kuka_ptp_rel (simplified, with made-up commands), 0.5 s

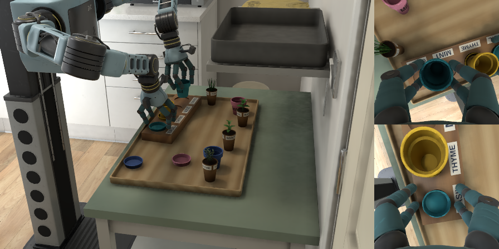R joints 91 41 -114 123 -106 53 -80, 373 -55 60, 8 28 -96, 97 -26 0, 66, tips 19 -42 132, 19 40 131, -19 42 131, -19 -42 131. L joints 109 47 -119 129 -104 62 -29, 412 120 124, 25 -12 -96, -40 -92 1, 40, tips 18 28 131, 19 -28 131, -19 -29 131, -19 29 131. Torso joints 678. Base. Camera 767 -1352 712, -20 87 -45, 98 21 -2

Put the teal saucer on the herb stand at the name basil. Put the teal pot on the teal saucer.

R: PTP_REL {A1 1.48, A2 9.81, A3 3.78, A4 9.65, A5 -5.45, A6 -3.81, A7 10.58}
R: GRIP(67.8)
R: SET_middle({middle_x 0.0, middle_y -0.9, middle_z 0.1})
R: SET_ring({ring_x 0.0, ring_y 0.9, ring_z 0.1})
L: PTP_REL {A1 -0.20, A2 -0.88, A3 0.63, A4 -0.11, A5 -0.86, A6 1.74, A7 6.64}
L: GRIP(24.8)
